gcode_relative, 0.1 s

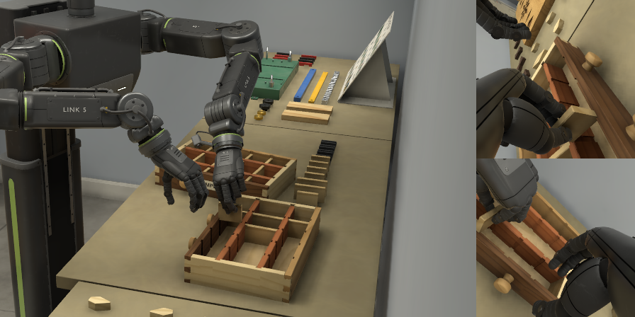R 523 -255 136, 0 1 -100, 96 27 0, 39, tips 13 14 104, 18 65 106, 3 65 105, -10 65 103, -23 67 91. L 561 -135 87, 31 7 -95, -31 95 -4, 3, tips 13 -30 104, 21 -44 106, 5 -46 105, -9 -36 47, -18 -35 43. Base. Camera 1194 -1267 720, -45 81 -38, 87 50 4

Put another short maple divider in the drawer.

T2 G91 G1 X0.3 Y-0.5 Z-0.9 A-0.2 B-0.8 C0.0 S0.0
